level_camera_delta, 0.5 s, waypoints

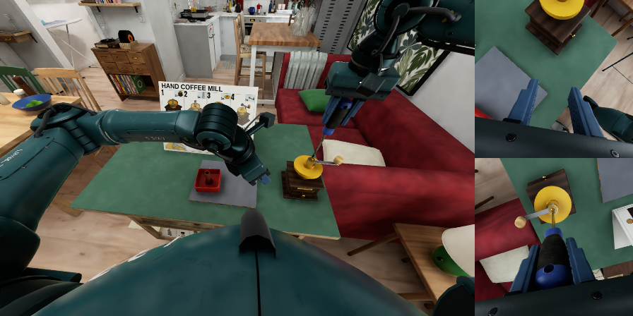R 244 228 338, 2 99 12, -98 0 22, 32. L 64 340 251, 47 86 19, 39 0 -92, 40. Base. Head 5 48. Camera 1395, 0 74 67, 100 0 0

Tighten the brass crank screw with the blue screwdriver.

R498499500502371497468 L501500500500500500499 B500500500
